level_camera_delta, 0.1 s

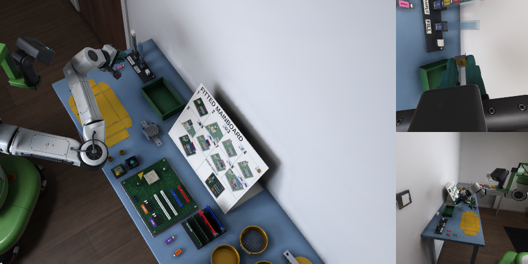R -226 1402 1104, 45 65 61, 43 -76 49, 15. Base. Camera 2425, 5 88 48, 100 -6 0

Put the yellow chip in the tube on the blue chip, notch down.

R499500510510514509494 B500500500
